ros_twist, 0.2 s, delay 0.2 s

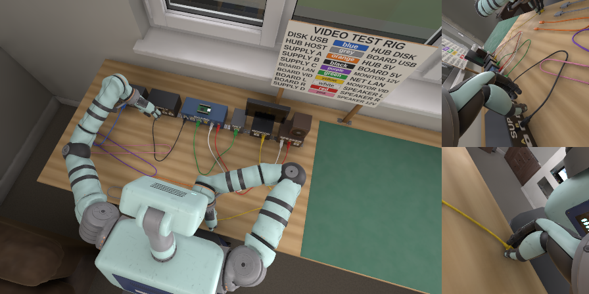R 255 -87 773, 1 1 -100, -93 -36 -1, 8, tips 12 25 106, 20 45 105, 6 46 105. L 596 279 849, 6 0 -100, 2 100 0, 20, tips 13 -23 105, 20 -56 105, 5 -56 106. Base. Camera 169 -156 1792, 36 11 -93, 27 -96 -1

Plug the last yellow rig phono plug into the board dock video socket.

right_twist: {linear: {x: 0.039, y: 0.021, z: 0.107}, angular: {x: 0.00, y: -0.02, z: -0.22}}
right_gripper: {position: 0.000}
right_thumb: {thumb_x: 0.000, thumb_y: 0.000, thumb_z: 0.000}
right_index: {index_x: -0.001, index_y: -0.005, index_z: 0.000}
right_middle: {middle_x: -0.002, middle_y: -0.004, middle_z: -0.005}
left_twist: {linear: {x: 0.000, y: 0.000, z: 0.000}, angular: {x: 0.00, y: 0.00, z: 0.00}}
left_gripper: {position: 0.021}
left_thumb: {thumb_x: 0.000, thumb_y: 0.000, thumb_z: 0.000}
left_index: {index_x: 0.000, index_y: 0.000, index_z: 0.000}
left_middle: {middle_x: 0.000, middle_y: 0.000, middle_z: 0.000}
cmd_vel: {linear: {x: 0.000, y: 0.000}, angular: {z: 0.00}}
